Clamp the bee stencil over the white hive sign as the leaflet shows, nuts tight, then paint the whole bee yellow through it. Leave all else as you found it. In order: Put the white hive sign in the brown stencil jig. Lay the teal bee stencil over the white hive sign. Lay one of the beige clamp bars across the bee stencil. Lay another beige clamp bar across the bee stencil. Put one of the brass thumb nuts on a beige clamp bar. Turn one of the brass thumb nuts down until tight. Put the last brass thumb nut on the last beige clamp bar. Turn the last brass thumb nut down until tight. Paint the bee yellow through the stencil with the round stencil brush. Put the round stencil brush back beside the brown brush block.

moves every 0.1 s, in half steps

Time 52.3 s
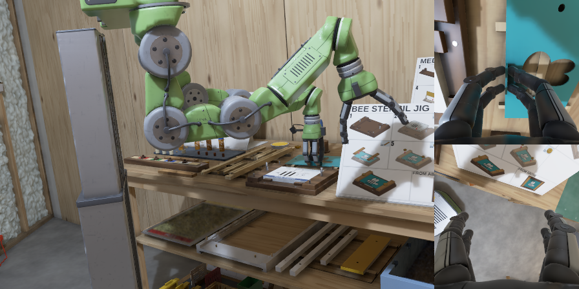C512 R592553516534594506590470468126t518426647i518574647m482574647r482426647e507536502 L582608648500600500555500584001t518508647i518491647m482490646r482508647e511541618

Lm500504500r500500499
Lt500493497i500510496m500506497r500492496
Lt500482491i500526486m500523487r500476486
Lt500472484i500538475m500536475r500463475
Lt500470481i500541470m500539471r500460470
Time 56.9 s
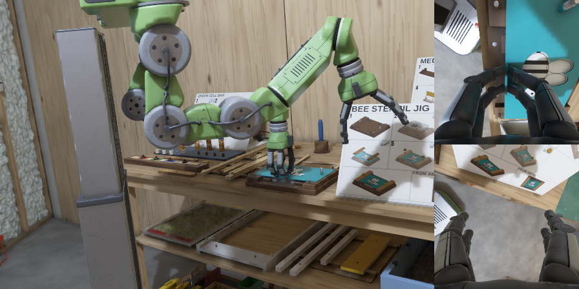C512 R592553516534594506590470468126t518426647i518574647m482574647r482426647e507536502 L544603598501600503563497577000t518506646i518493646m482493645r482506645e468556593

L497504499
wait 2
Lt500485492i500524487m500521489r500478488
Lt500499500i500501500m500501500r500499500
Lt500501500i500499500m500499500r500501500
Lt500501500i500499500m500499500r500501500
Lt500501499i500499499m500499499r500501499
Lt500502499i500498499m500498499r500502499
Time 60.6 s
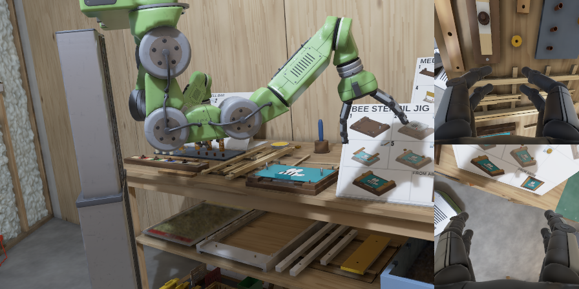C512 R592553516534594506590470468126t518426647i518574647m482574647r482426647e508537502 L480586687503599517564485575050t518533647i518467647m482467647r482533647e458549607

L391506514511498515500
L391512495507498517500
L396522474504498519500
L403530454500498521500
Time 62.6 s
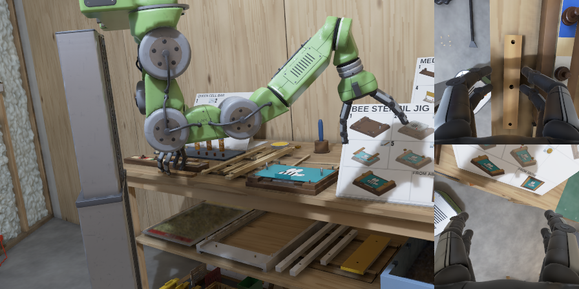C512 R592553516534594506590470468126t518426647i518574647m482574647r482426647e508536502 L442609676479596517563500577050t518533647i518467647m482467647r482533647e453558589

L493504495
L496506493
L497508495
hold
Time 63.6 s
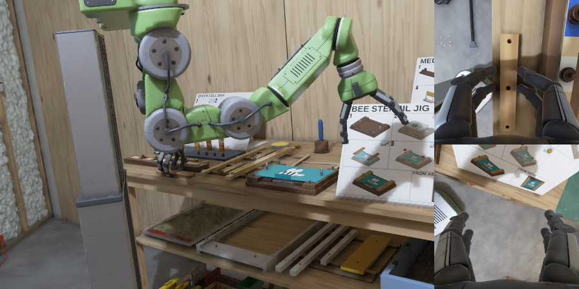C512 R592553516534594506590470468126t518426647i518574647m482574647r482426647e508536502 L441610675479596517563500577031t518523647i518476647m482471647r482525647e453558588

Lt500494500i500506500r500495500
Li500504500m500499499r500495500
Lt500496498i500506498m500510498r500495498
Lt500494497i500510496m500515496r500490496
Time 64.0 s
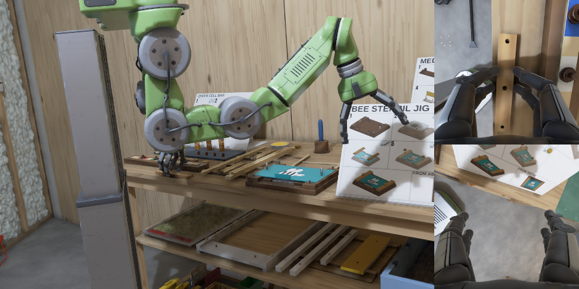C512 R592553516534594506590470468126t518426647i518574647m482574647r482426647e508536502 L441610675479596517564500577019t518517647i518481647m482470647r482519647e453558588

Lt500494497i500511495m500517496r500490496
Lt500497499i500506497m500513497r500495498
Lt500495498i500507497r500492497
Lt500494498i500508498m500511498r500490497
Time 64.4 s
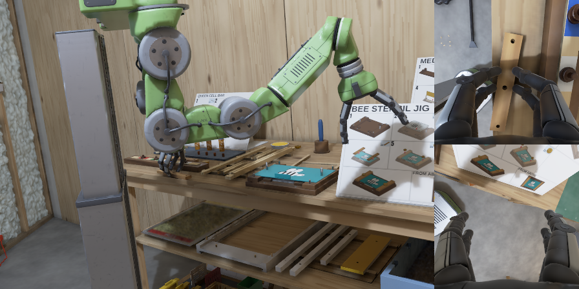C512 R592553516534594506590470468126t518426647i518574647m482574647r482426647e508536502 L441610675479596517564500577016t519516646i518484646m482474646r482519646e453558588

L500490500t500493498i500509497m500512497r500488496
L501470502t500492497i500511496m500514496r500487495
L512446514501506497500i500512495m500515496r500486495
L529430527503512494500t500491496i500513494m500516495r500485494
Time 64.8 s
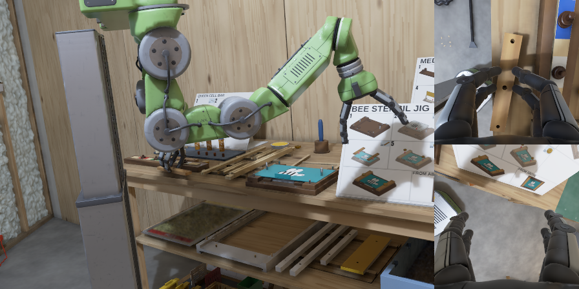C512 R592553516534594506590470468126t518426647i518574647m482574647r482426647e508536502 L442604676480596518565499576016t519516646i518484646m482475646r482518646e453557589

L549424541504516491500t500490496i500515494m500518495r500483494
L560426549503518489500t500489495i500516493m500519494r500482493
L570432550502522487500i500512495m500521493
L580440544499524487500t500496498m500523492r500480492
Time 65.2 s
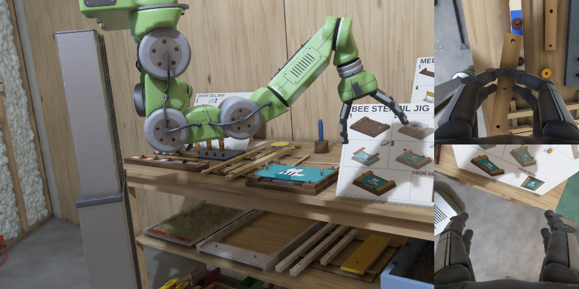C512 R592553516534594506590470468126t518426647i518574647m482574647r482426647e508536502 L455589685489597522574493567000t519508642i518495641m482475646r482518646e454552599

L591454531498526488500t500497499r500481492
L602468513493526488500i500505498m500521493r500481493
L605484495490526490500t500498499i500504498m500520493r500482493
L608492480490524490500i500503499m500519494r500484494
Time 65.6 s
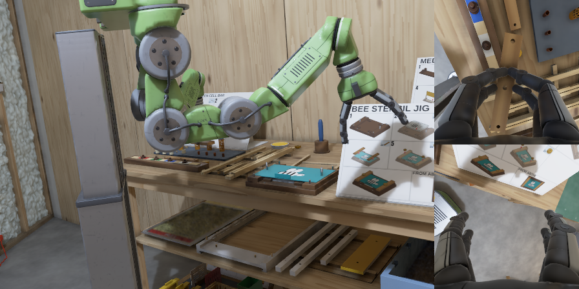C512 R592553516534594506590470468126t518426647i518574647m482574647r482426647e508536502 L476583689500598518584490553000t519508643i518495641m482476646r482519646e457547608

L607498469492524493500t500509504i500488505m500509500r500498501
L604498461493524495500m500510500
L600498454495522496500m500512500r500497501
L597500447497522495500m500512498r500494499
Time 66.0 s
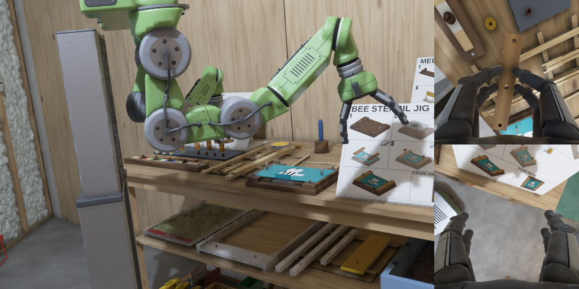C512 R592553516534594506590470468126t518426647i518574647m482574647r482426647e507536502 L498582681505599513592490539015t519516646i518485646m482478648r482522648e461546609

L587500446500520496500m500512498r500492499
L551498464m500512496r500490497
L515498487501504497500r500489497
Lm500512496r500487496
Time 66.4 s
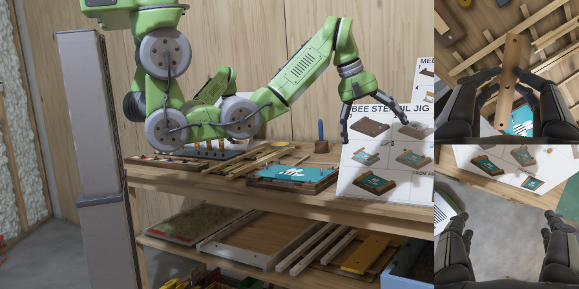C512 R593553516534594506590470468126t518426647i518574647m482574647r482426647e507536502 L510582674508599512595489530017t519517646i518484646m482480648r482524649e463547608

Lr500486495
L499498498500500500500m500513495r500485495
L499498498m500514495r500484494
Lr500483494
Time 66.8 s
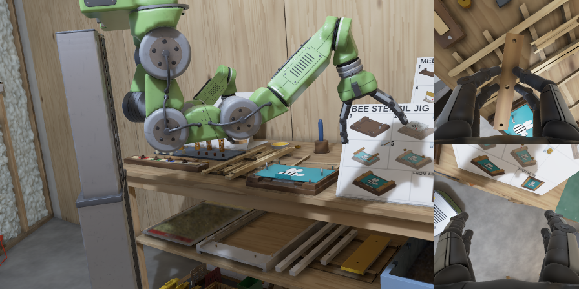C512 R592553516534594506590470468126t518426647i518574647m482574647r482426647e507536502 L510582674508599512595489530017t519517646i518484646m482479648r482523648e463547608

Lm500515494r500482494
Lm500516493
L505498493500502500500m500517493r500481493
Re502498499 L521500481500506500500m500518493r500480493e506510499
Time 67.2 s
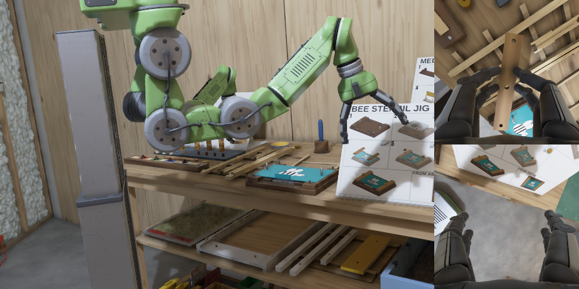C512 R592553516534594506590470468126t518426647i518574647m482574647r482426647e507536502 L510582674508599512595489530017t519517646i518484646m482479647r482522648e463547607

L538502467500512500500r500479492
L554504453500518500500m500519493r500479492
L564502443500522500500m500520493r500478492
L565502436500522500500r500477491
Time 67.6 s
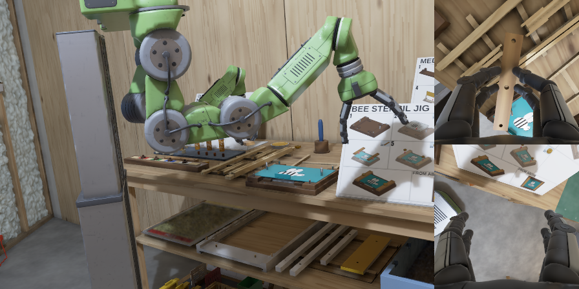C512 R592553516534594506590470468126t518426647i518574647m482574647r482426647e507536502 L521583665509599511598489518017t519517646i518484646m482479647r482522648e466549606

L560502431497522499500m500521492r500476491
L556504429496522500500m500522492
L552504426496522500500m500523491r500475490
L550504426497522499500r500474490
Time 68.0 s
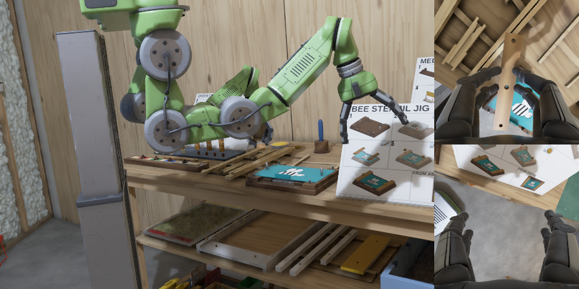C512 R592553516534594506590470468126t518426647i518574647m482574647r482426647e507536502 L533584650509599508599490503017t519517646i518484646m482479647r482521647e468549604

L550504426498522497500m500524491
L553504428500522493500m500525490r500473489
L556504429503522489500r500472488
L557504431505522488500m500526490
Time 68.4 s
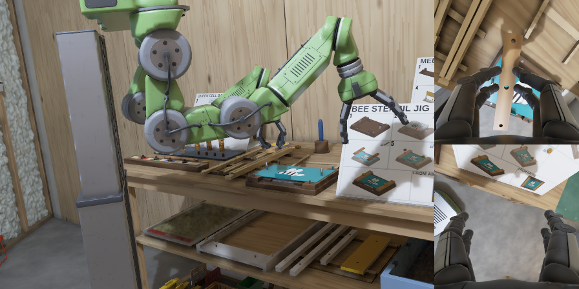C512 R592553516534594506590470468126t518426647i518574647m482574647r482426647e507536502 L545586635514599507598487487017t519517646i518484646m482479647r482521647e470551601

L558504432506522487500m500527489r500471488
L558504432507522489500r500470487
L560504431508522491500m500528488
L560502431509522495500m500529488r500469486
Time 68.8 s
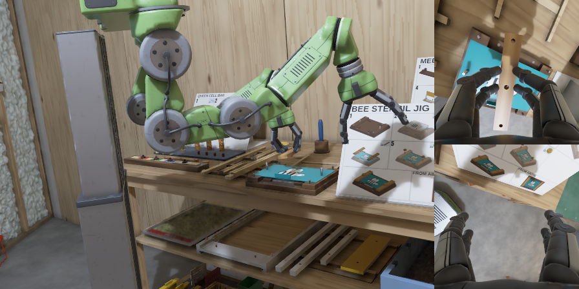C512 R592553516534594506590470468126t518426647i518574647m482574647r482426647e507536502 L557587621522597510594482471017t519517646i518484646m482479647r482521647e473554598

L560502431512522500500
L560504431514522504500m500530487r500468486
L560504431516520507500m500531487
L558504432515518510500r500467485
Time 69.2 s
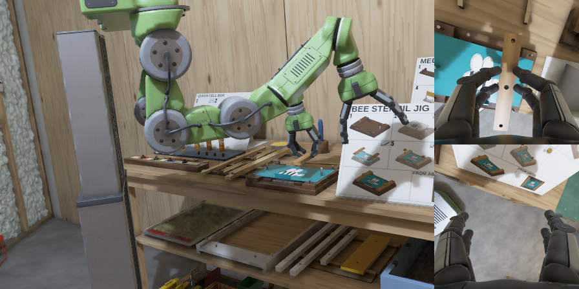C512 R592553516534594506590470468126t518426647i518574647m482574647r482426647e507536502 L570588607521597516589488456017t519517646i518484646m482479647r482521647e484552594

L551508441515516510500m500532486
L536516459511512507500m500533485r500466484
L518518478506508503500m500534485
L505510493r500465483
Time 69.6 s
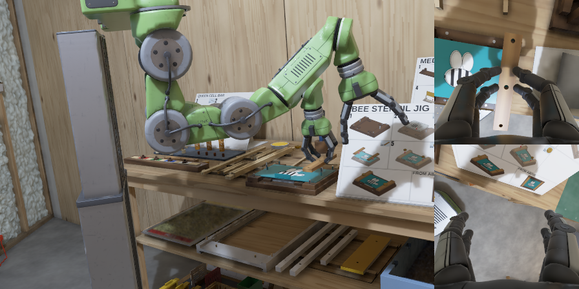C512 R593554516534594506590470468126t518426647i518574647m482574647r482426647e507536502 L578591598516596522585498447017t519517646i518484646m482479647r482521647e493549590

Lm500535484
Lr500464482
Lm500536483
Lm500537483r500463482
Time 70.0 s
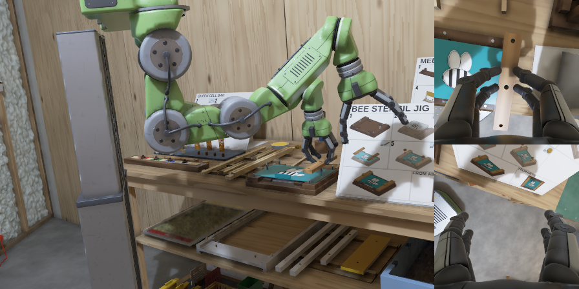C512 R592553516534594506590470468126t518426647i518574647m482574647r482426647e507536502 L578592598517596522585497447017t519517646i518484646m482479647r482521647e493549590

Lm500537482r500463481
L499502503m500538482
L500508504497502499500r500462481
L499512503m500538481
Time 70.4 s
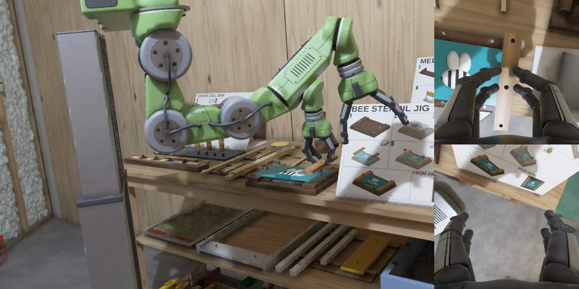C512 R593553516534594506590470468126t518426647i518574647m482574647r482426647e507536502 L578593598517596522584497447017t519517646i518484646m482479647r482521647e493550590

L498512501
L498514501
L498516501r500462480
L497518499m500538480
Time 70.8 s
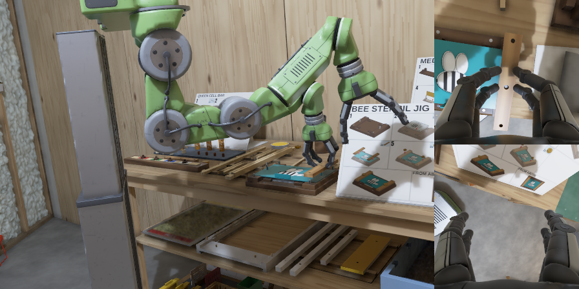C512 R592553516534594506590470468126t518426647i518574647m482574647r482426647e507536502 L579596598517596521584497446017t519517646i518484646m482479647r482521647e492551590

L497516499
L497512499
L498512501
L498512501m500539479
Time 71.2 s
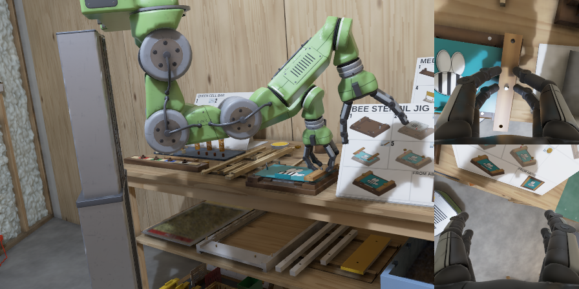C512 R592553516534594506590470468126t518426647i518574647m482574647r482426647e507536502 L579599598517596521584497446017t519517646i518484646m482479647r482521647e492553590

L498512501
L497508499500500500500
hold
hold
Lt500506500i500494500m500534481r500466481
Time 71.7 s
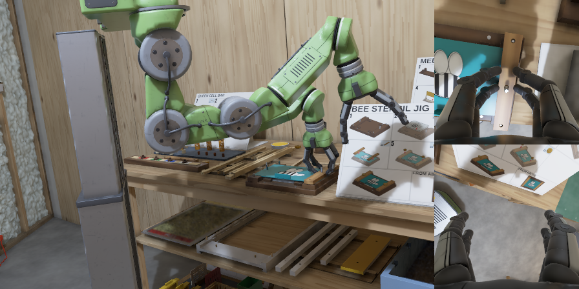C512 R592553516534594506590470468126t518426647i518574647m482574647r482426647e507536502 L579601598517596521584497446017t519517646i518484646m482479647r482521647e492553590

Lt500511500i500488500m500528484r500472484
Lt500511500m500525485r500474485
Lm500524487r500476487
Lm500523488r500477488
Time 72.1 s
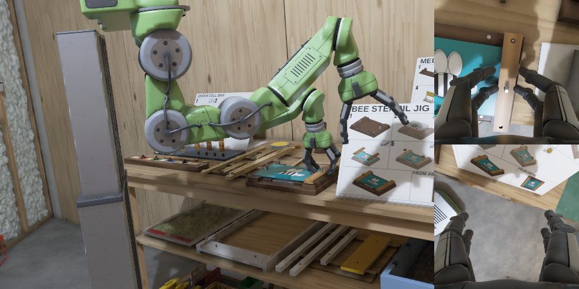C512 R593553516534594506590470468126t518426647i518574647m482574647r482426647e507536502 L579601598517596521584497446039t519528647i518473646m482479645r482521645e492553590

Lm500522490r500479490
L497488502t500502500i500497500m500518491r500482491
L493468504m500517493r500484493
L480450518495496496500t500499500i500501500m500519493r500482493
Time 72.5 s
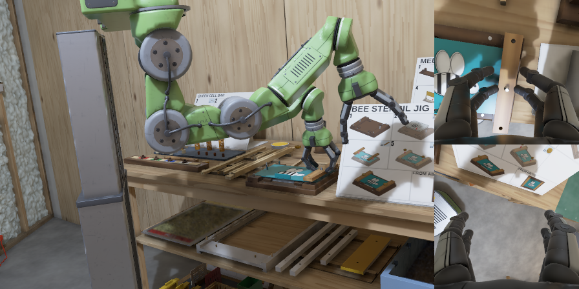C512 R593553516534594506590470468126t518426647i518574647m482574647r482426647e507536502 L578599599517596521584497446044t519530647i518470646m482479644r482522644e492553590

L457446541488488491500m500517494r500482494
L433452568484482488500m500508498r500483495
L422464586482480485500t500499500m500485506r500506503e427508530
L426478595483478487500m500481507r500517507
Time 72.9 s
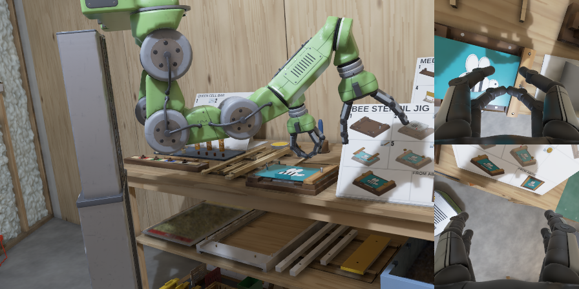C512 R592553516534594506590470468126t518426647i518574647m482574647r482426647e507536502 L568589610524596513588484456040t519528647i518472646m482491641r482508640e480554595

L433488600487474489500m500482506r500518506
L437496600491472496500r500513504
L434498595492474502500
L424498589494474510500
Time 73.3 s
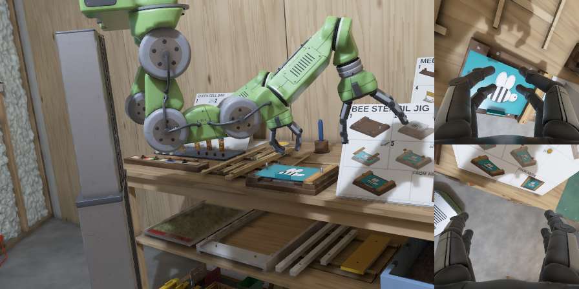C512 R593553516534594506590470468126t518426647i518574647m482574647r482426647e507536502 L555587631527596509594477474040t519528647i518472646m482473647r482526647e470555599

L413498582493474516500r500501500
L407498579492476518500
L408500578492476518500
L412500580496474516500
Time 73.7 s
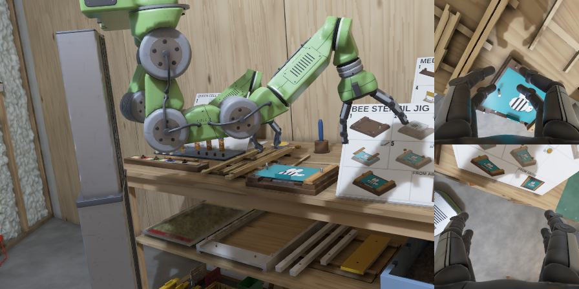C512 R592553516534594506590470468126t518426647i518574647m482574647r482426647e507536502 L537587647515599507599486492039t519528647i518472646m482473647r482527647e467552602

L414500579495474512500
L411500578496474509500
L407500576500474507500
L404500573502474503500
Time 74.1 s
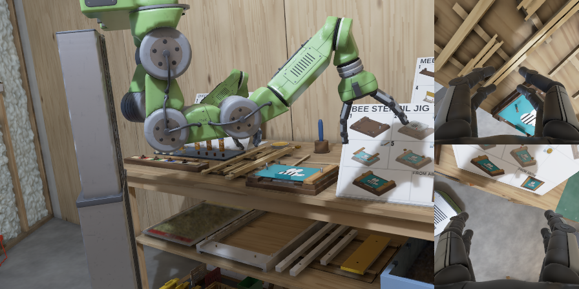C512 R593553516534594506590470468126t518426647i518574647m482574647r482426647e507536502 L519587664508600506599492511039t519528647i518472646m482473647r482527647e465549606

L404498573505474501500
L406498574509474500500
L410498577512474498500
L411500578514474497500
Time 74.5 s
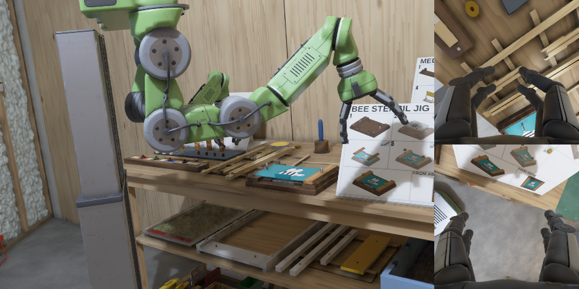C512 R592553516534594506590470468126t518426647i518574647m482574647r482426647e507536502 L500587680507599512595489529039t519528647i518472646m482473647r482527647e461550608

L412498580518474495500
L415500581519474496500
L416498583519474496500
L416498583514474497500
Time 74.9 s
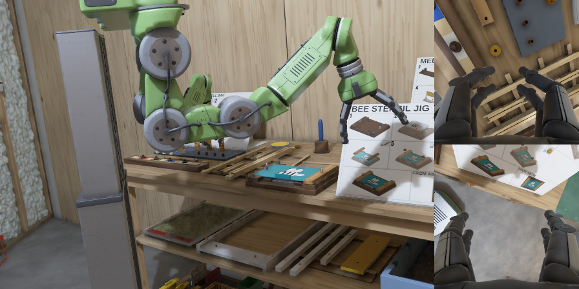C512 R592553516534594506590470468126t518426647i518574647m482574647r482426647e507536502 L483587697508597525588482544039t519528647i518472646m482473647r482527647e458554612

L414498584508474498500
L414500584498474501500
L417506584489474501500
L417514584482474501500
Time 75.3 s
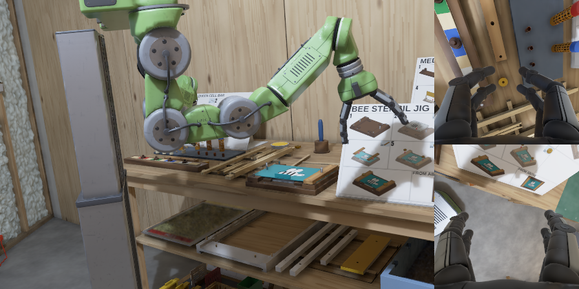C512 R592553516534594506590470468126t518426647i518574647m482574647r482426647e507536502 L466588715504597524578482560039t519528647i518472646m482473647r482527647e456551627

L419526583476474502500
L423536579473476501500
L432546571473478501500
L446548554479484500500
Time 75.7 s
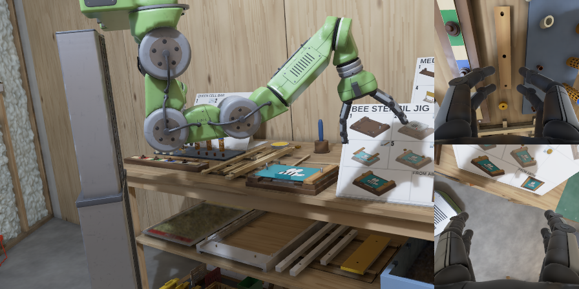C512 R592553517534594506590470468126t518426647i518574647m482574647r482426647e507536502 L450596731501600505567496574039t519528647i518472646m482473647r482527647e451540651

L468544530489490501500
L486534508498496501500
L499516498
L501502497
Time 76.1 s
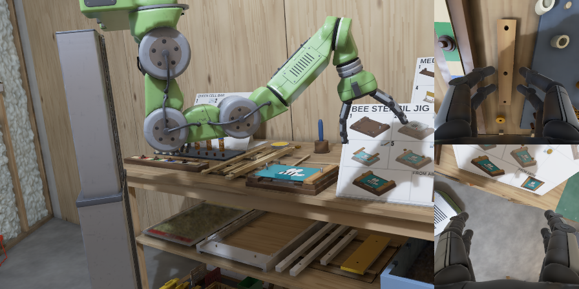C512 R592553516534594506590470468126t518426647i518574647m482574647r482426647e507536502 L446604735500600499564500577039t519528647i518472646m482473647r482527647e450537658

hold
hold
L496510498
L494520494
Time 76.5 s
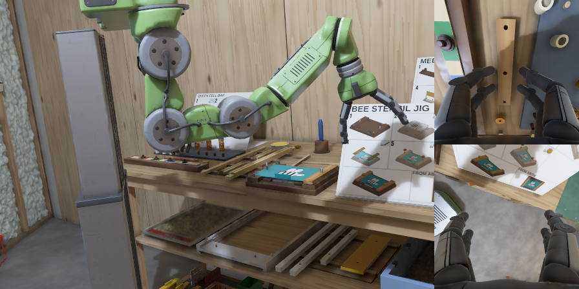C512 R592553516534594506590470468126t518426647i518574647m482574647r482426647e507536502 L446604735500600500564500577039t519528647i518472646m482473647r482527647e450538658

L496524493
L497518495
L498516497
L498516497
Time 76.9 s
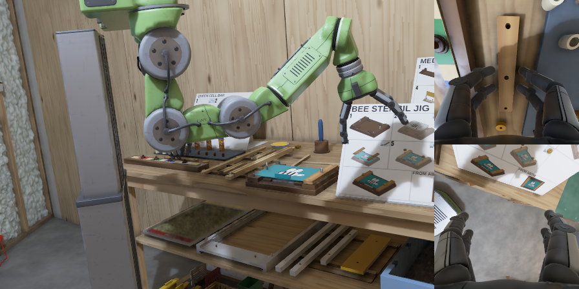C512 R592553516534594506590470468126t518426647i518574647m482574647r482426647e507536502 L446609734500600500564500577039t519528647i518472646m482473647r482527647e449540658

L499516498
L499512498
L499506498
hold
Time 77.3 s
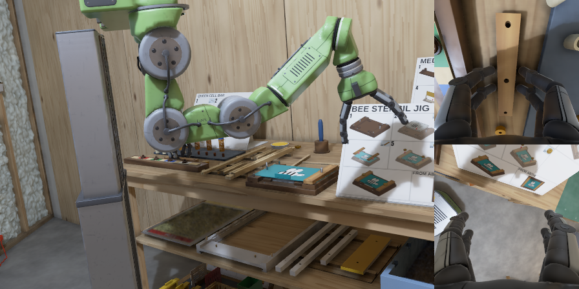C512 R592553516534594506590470468126t518426647i518574647m482574647r482426647e507536502 L446612734500600500564500577039t519528647i518472646m482473646r482527647e449540658

hold
hold
Lt500495500i500505500m500505500r500495500
Lt500489500i500511500m500510500r500490500
Lt500496499i500506499m500506499r500494499
